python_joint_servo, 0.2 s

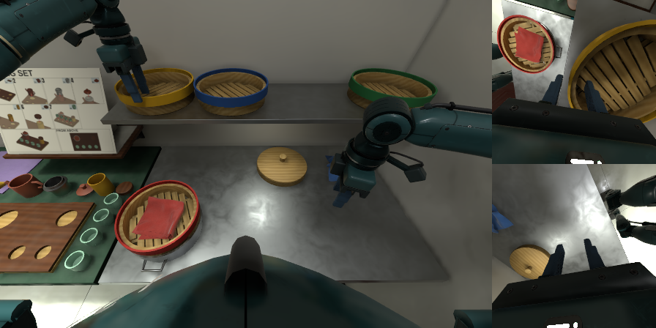R joints 95 61 -98 125 90 -86 -5, 366 -228 241, 0 0 -100, -94 34 0, 38. L joints 104 32 -88 51 94 -103 -69, 598 290 389, 1 -1 -100, 100 1 1, 42. Torso joints 484. Base. Head 0 46. Camera 110 0 613, 70 0 -72, 0 -100 0
right.servo_j([1.658, 1.056, -1.704, 2.190, 1.568, -1.501, -0.089])
right.gripper.move(0.038)
left.servo_j([1.807, 0.550, -1.541, 0.898, 1.636, -1.805, -1.206])
left.gripper.move(0.042)
torso.move(0.484)
base.move(0.000, 0.000, 0.000)
head.move(-0.001, 0.800)

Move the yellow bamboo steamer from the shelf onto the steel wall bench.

right.servo_j([1.658, 1.057, -1.704, 2.190, 1.569, -1.502, -0.089])
left.servo_j([1.812, 0.556, -1.576, 0.909, 1.660, -1.782, -1.202])
head.move(0.002, 0.798)
